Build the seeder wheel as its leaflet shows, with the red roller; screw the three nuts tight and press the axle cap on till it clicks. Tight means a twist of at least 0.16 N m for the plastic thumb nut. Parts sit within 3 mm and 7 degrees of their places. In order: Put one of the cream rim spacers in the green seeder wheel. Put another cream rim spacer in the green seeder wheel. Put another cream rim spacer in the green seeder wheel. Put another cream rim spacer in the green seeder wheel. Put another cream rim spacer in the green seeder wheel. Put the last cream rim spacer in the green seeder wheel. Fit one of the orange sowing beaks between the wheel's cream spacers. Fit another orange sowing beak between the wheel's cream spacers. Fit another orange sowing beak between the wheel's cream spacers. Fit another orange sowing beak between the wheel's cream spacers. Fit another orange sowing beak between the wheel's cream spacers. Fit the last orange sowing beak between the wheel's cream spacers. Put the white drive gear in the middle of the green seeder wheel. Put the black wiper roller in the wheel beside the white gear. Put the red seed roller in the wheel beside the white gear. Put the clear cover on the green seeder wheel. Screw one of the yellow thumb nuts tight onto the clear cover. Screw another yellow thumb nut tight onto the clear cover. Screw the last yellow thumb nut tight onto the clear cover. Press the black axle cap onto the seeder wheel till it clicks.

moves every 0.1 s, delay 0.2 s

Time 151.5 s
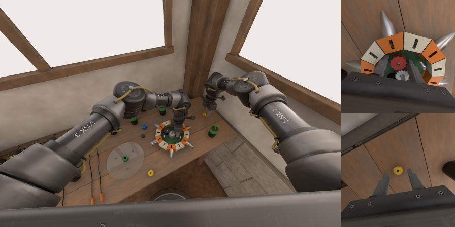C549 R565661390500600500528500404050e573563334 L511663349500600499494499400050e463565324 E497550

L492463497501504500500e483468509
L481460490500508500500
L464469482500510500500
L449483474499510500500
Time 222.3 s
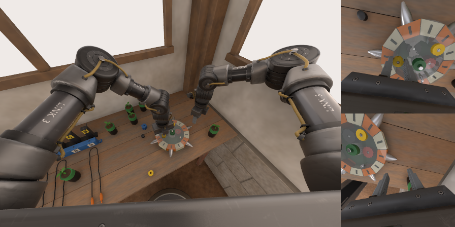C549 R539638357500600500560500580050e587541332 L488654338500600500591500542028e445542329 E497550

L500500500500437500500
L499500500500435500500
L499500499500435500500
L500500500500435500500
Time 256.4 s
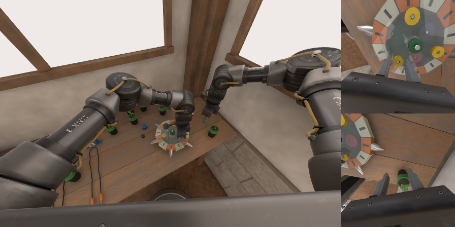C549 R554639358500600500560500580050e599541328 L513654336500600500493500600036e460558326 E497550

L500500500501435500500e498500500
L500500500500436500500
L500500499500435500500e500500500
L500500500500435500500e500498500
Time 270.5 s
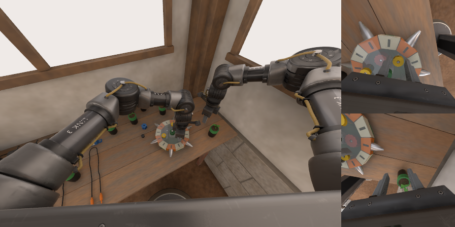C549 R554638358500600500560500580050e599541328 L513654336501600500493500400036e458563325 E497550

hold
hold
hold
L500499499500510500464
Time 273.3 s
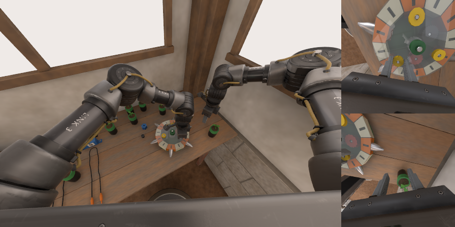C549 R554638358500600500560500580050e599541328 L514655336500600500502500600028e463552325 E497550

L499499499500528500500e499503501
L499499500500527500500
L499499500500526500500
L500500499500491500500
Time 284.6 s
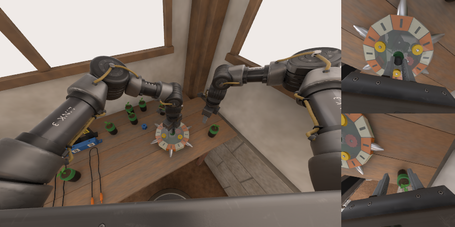C549 R554638358500600500560500580050e599541328 L502650344500600500569500573021e452548328 E497550

L500508500
hold
hold
hold
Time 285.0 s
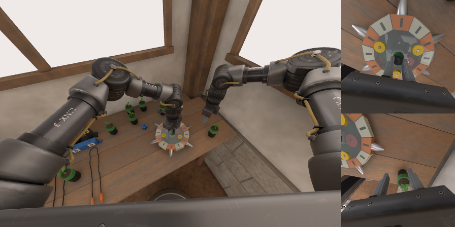C549 R554638358500600500560500580050e599541328 L502651345500600500569500573021e453548328 E497550

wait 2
L500503500
L500500500
L500499500
hold
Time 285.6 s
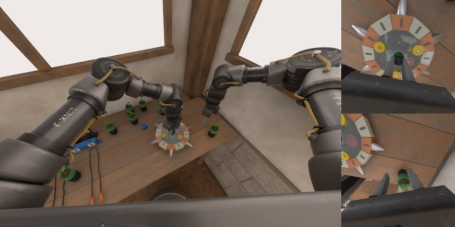C549 R554638358500600500560500580050e599541328 L502651345500600500569500573021e453548328 E497550

hold
hold
hold
L500499500500500500529
hold
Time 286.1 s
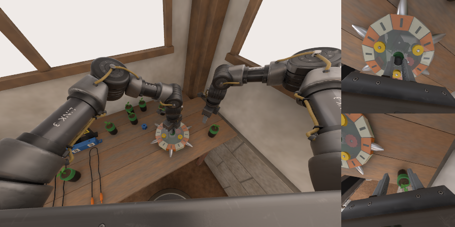C549 R554638358500600500560500580050e599541328 L502651344500600500569500573021e452548328 E497550

hold
hold
L499498500
L499490500500499500500
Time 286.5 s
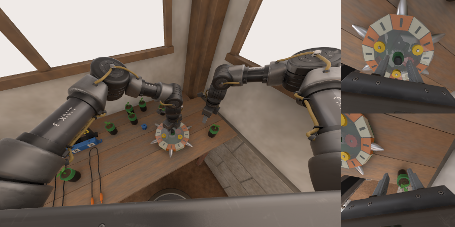C549 R554638358500600500560500580050e599541328 L502651344500600500569500573050e452548328 E497550

L499479500500497500500
L498464499499495500500
L493454499499493500500
L477454497500491500500
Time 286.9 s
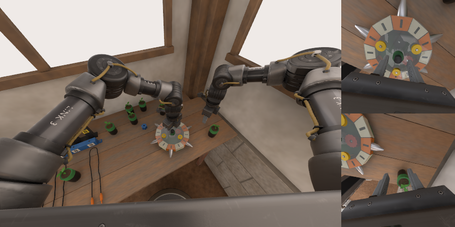C549 R554638358500600500560500580050e599541328 L502647344500600500567500574050e451545328 E497550

L458464495500490500500
L442479494500490500500
L434492494499491500500e439487496
L431500493499492500500e437493493
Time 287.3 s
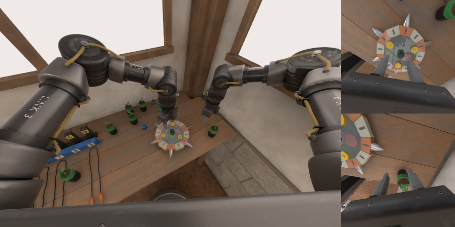C549 R554638358500600500560500580050e598541328 L493630343501600500559500581050e440533328 E497550

L433501492499492500500
L439500492500492501500
L446500494500493501500
L459500495500495501500
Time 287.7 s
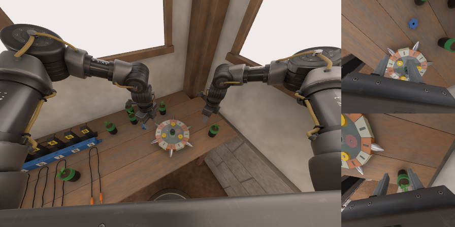C549 R554638358500600500560500580050e599541328 L468627341501600500549500587050e415529326 E497550

L473500497499497500500
L487500498
L496500500500499500500
hold
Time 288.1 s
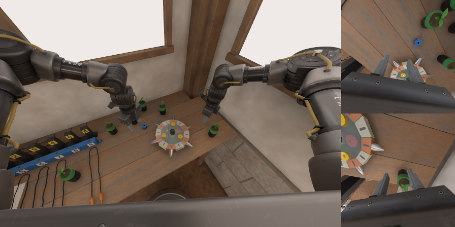C549 R554638358500600500560500580050e599541328 L451627339501600500542500591050e400529321 E497550

hold
hold
hold
hold
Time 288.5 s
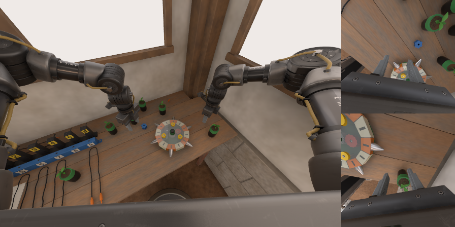C549 R554638358500600500560500580050e599541328 L449627339501600500541500591050e398529321 E497550

hold
hold
hold
hold
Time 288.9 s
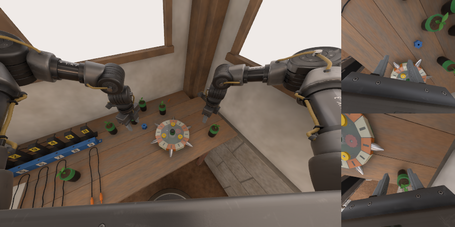C549 R554638358500600500560500580050e599541328 L449627339501600500541500591050e399529321 E497550

hold
hold
hold
hold
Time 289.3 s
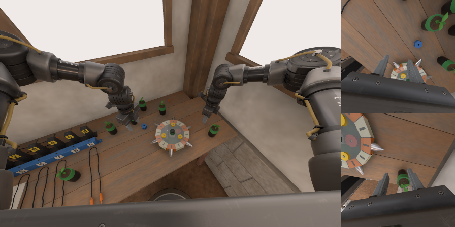C549 R554638358500600500560500580050e599541328 L449627339501600500541500591050e398529321 E497550

done
